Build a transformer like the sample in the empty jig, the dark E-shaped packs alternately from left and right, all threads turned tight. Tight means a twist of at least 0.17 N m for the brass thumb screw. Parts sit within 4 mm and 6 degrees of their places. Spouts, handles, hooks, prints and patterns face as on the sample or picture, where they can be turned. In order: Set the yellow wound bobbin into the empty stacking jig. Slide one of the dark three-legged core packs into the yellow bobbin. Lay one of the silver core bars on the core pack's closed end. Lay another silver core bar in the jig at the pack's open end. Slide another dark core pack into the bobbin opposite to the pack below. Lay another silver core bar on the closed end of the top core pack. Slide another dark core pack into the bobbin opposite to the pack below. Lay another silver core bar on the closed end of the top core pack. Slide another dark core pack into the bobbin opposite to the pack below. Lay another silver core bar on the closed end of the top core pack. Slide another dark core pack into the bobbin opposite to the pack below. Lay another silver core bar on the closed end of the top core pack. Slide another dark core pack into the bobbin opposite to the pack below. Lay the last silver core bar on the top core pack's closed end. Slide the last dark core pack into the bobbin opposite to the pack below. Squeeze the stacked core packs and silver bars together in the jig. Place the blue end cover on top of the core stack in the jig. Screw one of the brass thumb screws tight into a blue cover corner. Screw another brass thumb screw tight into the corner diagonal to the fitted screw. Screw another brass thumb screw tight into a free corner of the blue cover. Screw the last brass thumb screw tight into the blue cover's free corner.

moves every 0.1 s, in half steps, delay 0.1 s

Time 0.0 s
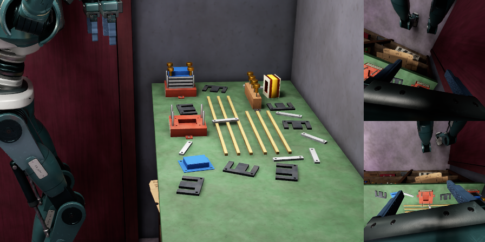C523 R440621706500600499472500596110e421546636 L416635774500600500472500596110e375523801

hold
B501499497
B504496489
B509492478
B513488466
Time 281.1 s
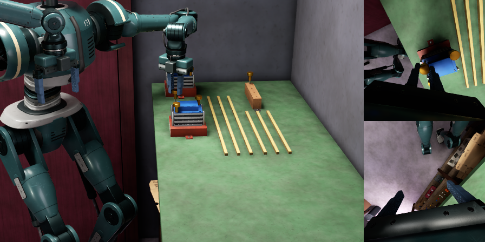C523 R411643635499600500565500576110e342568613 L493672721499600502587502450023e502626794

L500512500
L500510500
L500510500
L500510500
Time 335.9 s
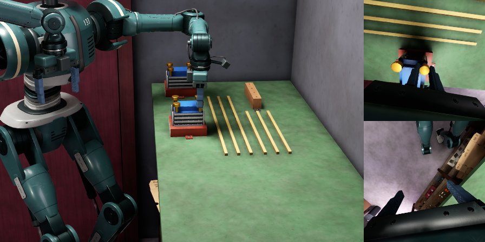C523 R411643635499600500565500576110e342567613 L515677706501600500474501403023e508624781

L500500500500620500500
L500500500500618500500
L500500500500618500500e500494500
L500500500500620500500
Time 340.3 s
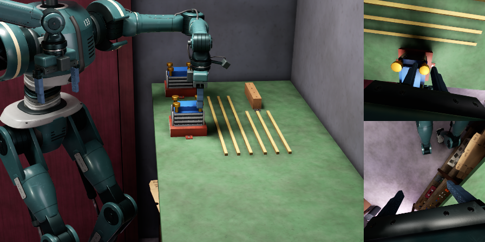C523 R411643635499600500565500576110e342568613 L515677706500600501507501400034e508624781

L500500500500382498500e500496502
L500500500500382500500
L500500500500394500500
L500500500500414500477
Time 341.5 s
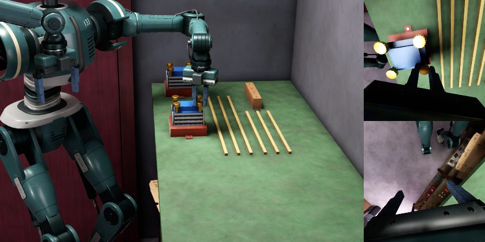C523 R411643635499600500565500576110e342568613 L515677706500600501593500462023e508624781

L500500500500610500500e500494502
L500500500500618502500
L500500500500620502500
L500500500500620502500
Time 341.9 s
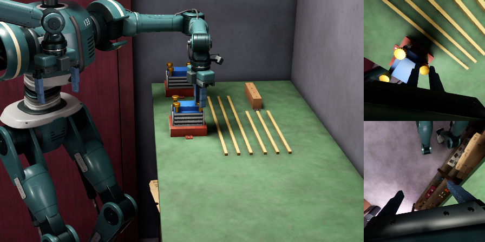C523 R411643635499600500565500576110e342568613 L515677706500600501537500407023e508624781

L500500500500620500500
L500500500500620500500e500496502
L500500500500618500500
L500500500500618500500
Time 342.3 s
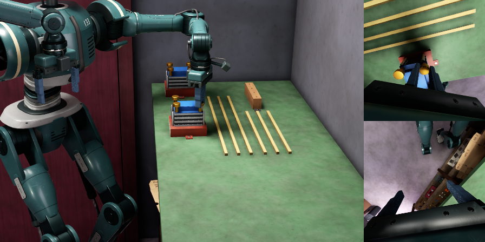C523 R411643635499600500565500576110e342568613 L515677706500600500453501412023e508624781

L500500500500618500500
L500500500500620500500
L500500500500620500500e500492500
L500500500502620500500
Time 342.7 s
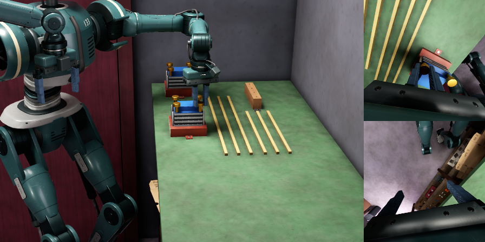C523 R411643635499600500565500576110e342568613 L515677706500600500402501478023e508624781

L500500500502618500500
L500500500500620500500
L500500500500620502500
L500500500500620502500
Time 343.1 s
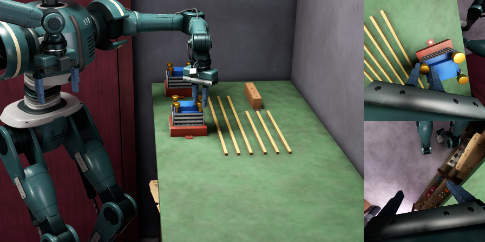C523 R411643635499600500565500576110e342567613 L515677706501600501420500560023e508623781

L500500500500620502500
L500500500500620502500e502492496
L500500500502618502500
L500500500502618500500
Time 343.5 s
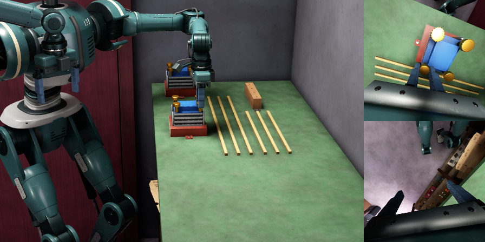C523 R411643635499600500565501576110e342568613 L515677706500600500494500600023e508623781

L500498500502620500500
L500498500502620500500
L500498500502616500500
L500498500502604500500
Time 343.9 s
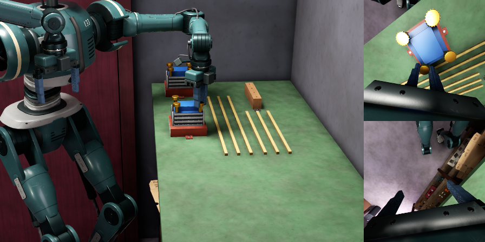C523 R411643635499600500565500576110e342568613 L515677706500600500572500570023e508623781

L500498500502586500511
L500498500500550500500
L500500500500510500500e500492502
L500502500502468500500
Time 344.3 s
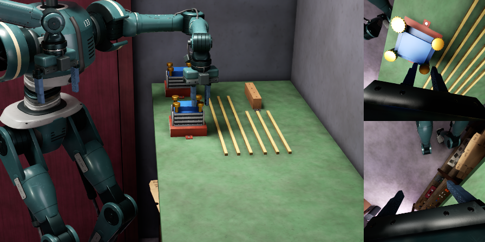C523 R411643635499600500565500576110e342568613 L515677706500600500596500527034e508623781

L500500500502436500500
L500500500500410500500
L500500500500390500500
L500500500500382500500
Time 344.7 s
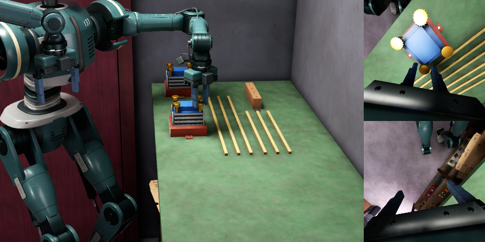C523 R411643635499600500565500576110e342568613 L515677706500600501571499570034e508622781

L500500500500382498500
L500500500500382498500e500496502
L498500500500380500500
L500500500500380500500
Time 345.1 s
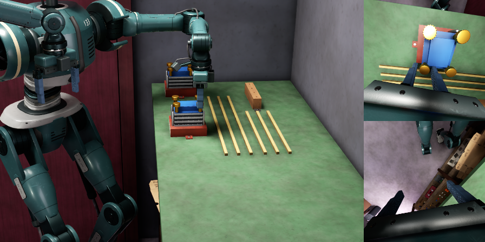C523 R411643635499600500565501576110e342568613 L515677706500600501482499598034e508623781

L500500500500380500500
L500500500500382500500
L500500500500382500500
L500500500500380498500e500494502
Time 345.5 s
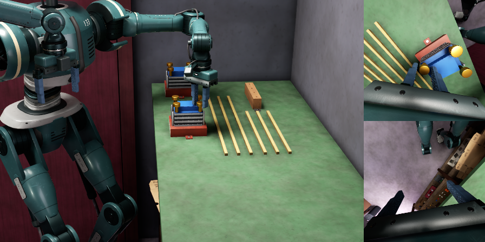C523 R411643635499600500565500576110e342568613 L515677706500600501420499559034e508623781

L500500500500380498500
L500500500500380500500
L500502502500380500500
L500500500500380500500
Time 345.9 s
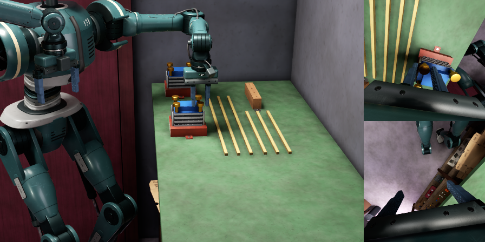C523 R411643635499600500565500576110e342568613 L515677706500600501403500477034e508623781

L500498500500382500500
L500500500500382500500
L500500500500380500500e500496500
L500500500500380498500
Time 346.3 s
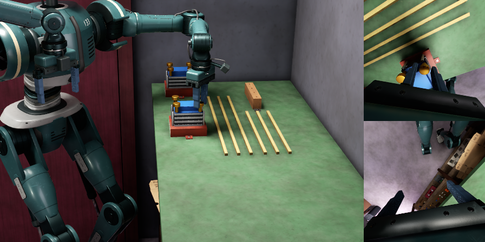C523 R411643635499600500565500576110e342568613 L515677706500600501454500411034e508624781

L500500500500380498500
L498502500500380500500
L500500500500380500500
L500500500500382500500e500498500
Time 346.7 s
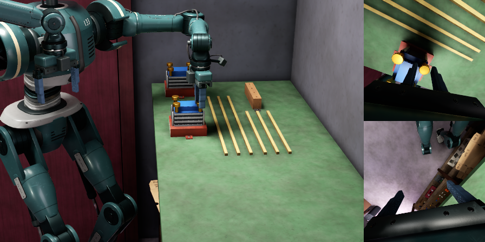C523 R411643635499600500565500576110e342568613 L515677706500600500538500408034e508624781

L500500500500384500500
L500500500500394500500
L500500500500412500477
L500500500500448500500
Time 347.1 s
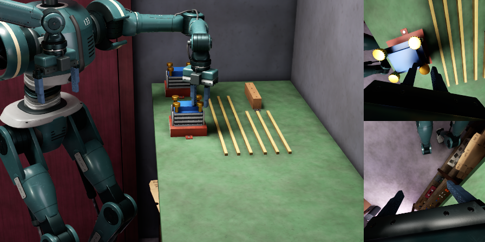C523 R411643635499600500565500576110e342567613 L515677706501600501593500463034e508624781

hold
hold
hold
hold
L500500500500534500500
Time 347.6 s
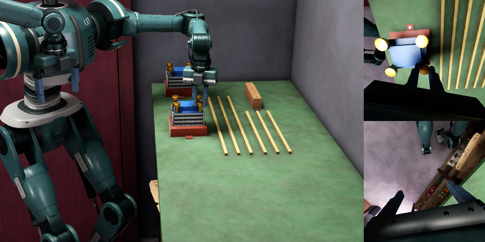C523 R411643635499600500565500576110e342567613 L515677706501600500597500477023e508624781

L500500500500570502500
L500500500500598502500e502492498
L500500500500610502500
L500500500500616502500
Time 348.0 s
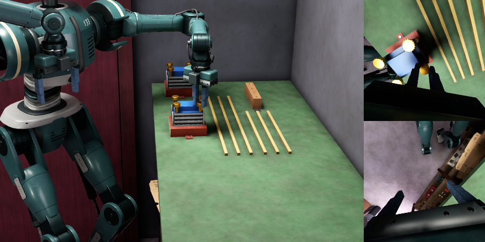C523 R411643635499600500565501576110e342568613 L515677706501600500572500431023e508624781

L500500500502618500500
L500500500502620500500
L500500500502620500500
L500500500502620502500e500496500
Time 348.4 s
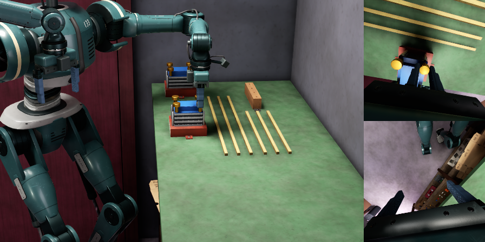C523 R411643635499600500565500576110e342568613 L515677706501600500485500401023e508624781

Re500500500 L500500500500486500500
hold
hold
hold
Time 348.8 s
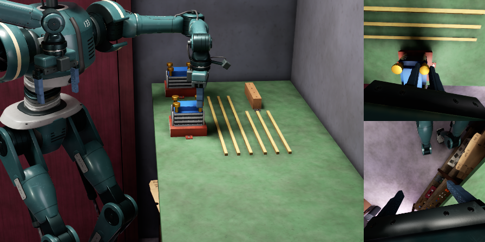C523 R411643635499600500565501576110e342569613 L515677706501600501489501401023e508625781

hold
L500500500500518500500
L500500500500540500500
L500500500500560500500e500494502
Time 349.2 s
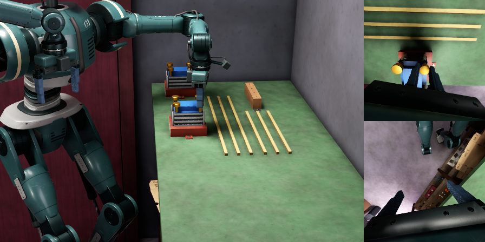C523 R411643635499600500565500576110e342568613 L515677706501600501483501401023e508625781

L500500500500568500500
L500500500500560500500
L500500500500546500500
L500500500500528500500
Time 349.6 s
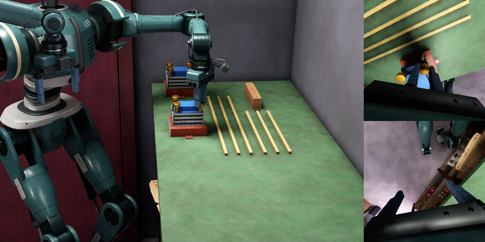C523 R411643635499600500565500576110e342568613 L515677706501600500446501416023e508624781

hold
hold
L500500500500502500514
hold
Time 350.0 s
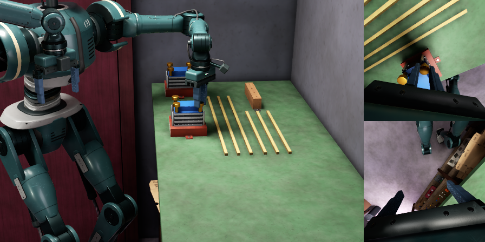C523 R411643635499600500565500576110e342568613 L515677706501600500439501421023e508624781

hold
hold
L500498500
L500488500
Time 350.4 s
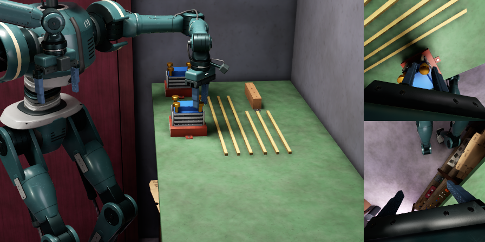C523 R411643635499600500565500576110e342568613 L515677706501600500439501421037e508624781

L500474500
L500458500
L500448500500500500540
L502440498500500500540
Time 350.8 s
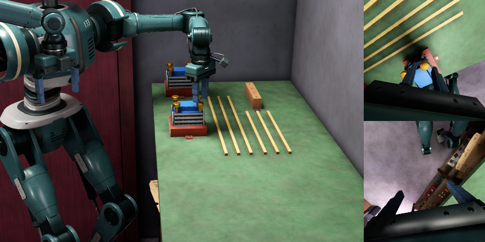C523 R411643635499600500565500576110e342568613 L515669706501600500439501421038e508622781

L506436496500500500540
L510430494500500500533
L514426492e506472478
L516422490e506466476
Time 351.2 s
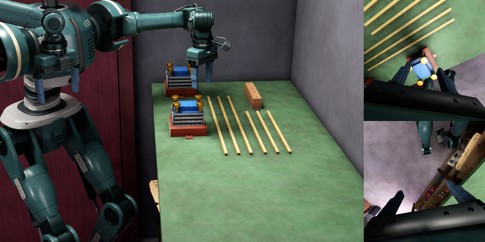C523 R411643635499600500565500576110e342568613 L516656706501600500439500421069e509619779

L518418490e504456476
L516420490e502452476
L514426492e498446480
L512442494e496452484
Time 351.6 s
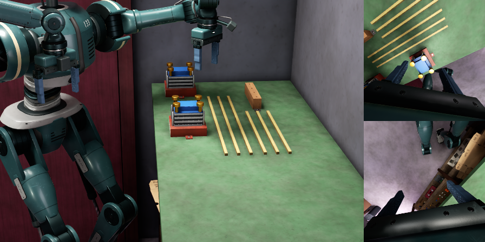C523 R411643635499600500565500576110e342568613 L519639703500600500439500421080e510610774

L508460496e494460492
L504480498
hold
hold
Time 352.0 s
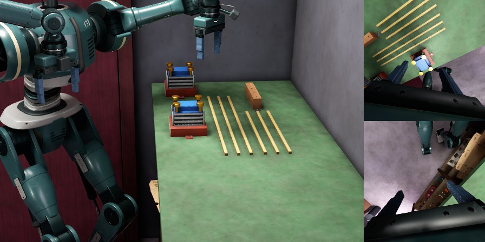C523 R411643635499600500565500576110e342568613 L521632703501600500439500421080e509602772

hold
hold
hold
hold
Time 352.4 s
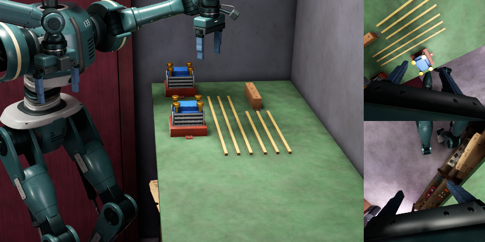C523 R411643635499600500565500576110e342568613 L521632703501600500439500421080e509602772

hold
hold
hold
hold
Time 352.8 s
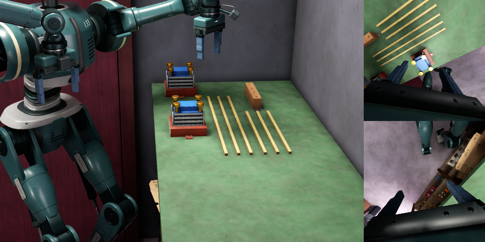C523 R411643635499600500565500576110e342568613 L521632703501600500439500421080e509602772

done
